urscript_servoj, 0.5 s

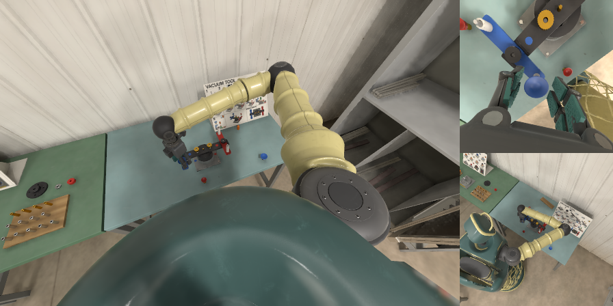R joints 83 39 82 125 78 83 -24, 557 -50 159, 0 0 -100, -94 -35 0, 56. Torso joints 828. Base. Head -33 57. Camera 109 -39 803, 46 -30 -84, -54 -84 0
servoj([1.4470, 0.6843, 1.4292, 2.1756, 1.3624, 1.4435, -0.4135])
rq_move(127)
set_torso([0.828])
set_base([0.000, 0.000, 0.0000])
set_head([-0.5733, 0.9880])

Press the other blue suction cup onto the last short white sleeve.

servoj([1.4997, 0.7907, 1.4631, 2.2585, 1.4289, 1.4776, -0.4479])
set_torso([0.827])
set_base([0.000, 0.000, 0.0004])
set_head([-0.5717, 0.9877])
